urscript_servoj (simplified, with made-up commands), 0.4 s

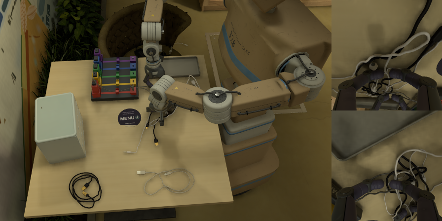R joints 95 18 -107 90 -64 8 27, 406 -119 7, -4 18 -98, -71 68 16, 9, tips 0 -13 130, 0 12 131. L joints 86 -2 -98 55 -65 18 -44, 426 -11 2, -15 -38 -91, 97 -24 -6, 9, tips 0 13 130, 0 -12 130. Torso joints 399. Base. Camera 685 730 1124, -20 -53 -82, -94 34 1
right: servoj([1.6667, 0.3062, -1.8732, 1.5630, -1.1192, 0.1321, 0.4728])
right: rq_move(238)
right: set_thumb([0.000, -0.013, 0.130])
right: set_index([0.000, 0.012, 0.131])
left: servoj([1.5059, -0.0311, -1.7107, 0.9560, -1.1356, 0.3189, -0.7709])
left: rq_move(238)
left: set_thumb([0.000, 0.013, 0.130])
left: set_index([0.000, -0.012, 0.130])
set_torso([0.399])
set_base([0.000, 0.000, 0.0000])

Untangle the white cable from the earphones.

right: servoj([1.6562, 0.3046, -1.8774, 1.5561, -1.1123, 0.1239, 0.4666])
right: set_index([0.000, 0.013, 0.131])
left: servoj([1.5038, -0.0306, -1.7111, 0.9572, -1.1338, 0.3160, -0.7714])
left: set_thumb([0.000, 0.013, 0.129])
